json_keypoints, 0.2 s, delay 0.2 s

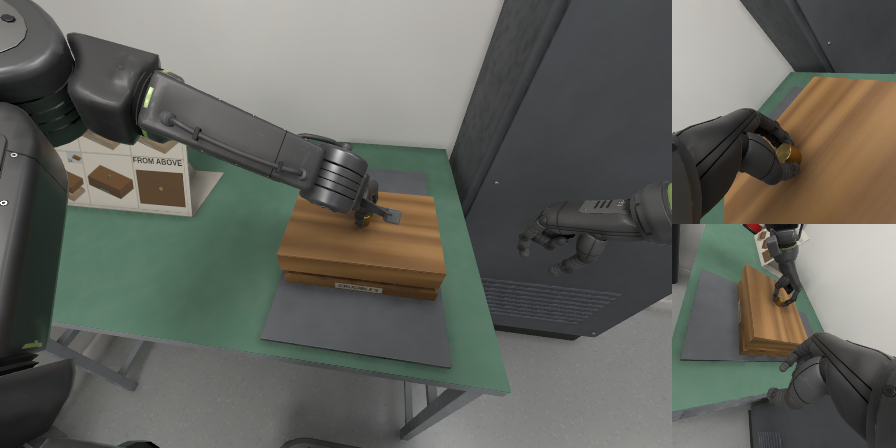R 401 -238 170, 0 0 -100, 64 77 0, 15, tips 13 20 104, 13 59 105, 6 36 62, -8 34 56, -18 33 49. L 507 14 115, 12 -3 -99, -96 23 -12, 19, tips 12 -22 104, 20 -53 106, 6 -54 105, -9 -36 47, -18 -35 43. Base. Camera 134 11 475, 69 11 -72, 15 -99 0
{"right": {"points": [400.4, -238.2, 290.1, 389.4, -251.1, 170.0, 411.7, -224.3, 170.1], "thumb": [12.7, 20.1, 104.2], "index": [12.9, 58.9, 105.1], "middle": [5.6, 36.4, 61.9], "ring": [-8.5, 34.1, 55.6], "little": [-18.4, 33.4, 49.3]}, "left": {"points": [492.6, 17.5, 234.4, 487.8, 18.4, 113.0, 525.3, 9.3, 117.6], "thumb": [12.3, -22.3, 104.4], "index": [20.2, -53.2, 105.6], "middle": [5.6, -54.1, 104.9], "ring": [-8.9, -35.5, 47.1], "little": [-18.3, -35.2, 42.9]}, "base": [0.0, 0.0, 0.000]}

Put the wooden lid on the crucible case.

{"right": {"points": [399.9, -237.9, 290.4, 389.0, -250.8, 170.3, 411.1, -224.1, 170.5], "thumb": [12.7, 20.2, 104.2], "index": [13.1, 58.1, 104.6], "middle": [5.6, 36.4, 62.0], "ring": [-8.5, 34.0, 55.9], "little": [-18.3, 33.5, 48.8]}, "left": {"points": [491.9, 17.5, 217.6, 494.4, 16.6, 97.0, 517.5, 11.0, 99.9], "thumb": [14.3, -41.3, 97.9], "index": [18.5, -43.0, 101.8], "middle": [5.2, -45.9, 101.5], "ring": [-9.1, -35.8, 47.0], "little": [-18.0, -35.2, 42.9]}}
